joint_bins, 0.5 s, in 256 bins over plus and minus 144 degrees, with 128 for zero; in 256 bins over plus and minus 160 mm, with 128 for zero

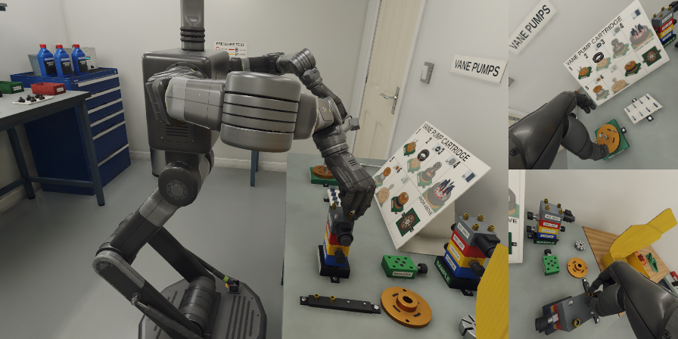R joints 105 54 -112 126 57 -95 120, 421 -273 172, 0 0 -100, 69 -73 0, 0, tips 15 37 124, 16 57 125, 6 45 62, -11 42 56, -22 42 51. L joints 93 58 -82 132 62 -85 73, 413 190 247, 0 0 -100, -100 2 0, 72, tips 15 -3 125, 23 -90 126, 6 -91 126, -10 -40 66, -22 -39 59. Torso joints 316. Base. Camera 245 -865 530, -7 91 -41, 99 9 4

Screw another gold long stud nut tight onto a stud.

131 118 123 114 149 122 158 1 128 128 128 128 128 128 128 128 128 128 128 128 128 128 128 128 128 128 128 128 128 128 193 128 128 128 128 128 128 128 128 128 128 128 128 128 128 128 129 128 128 128
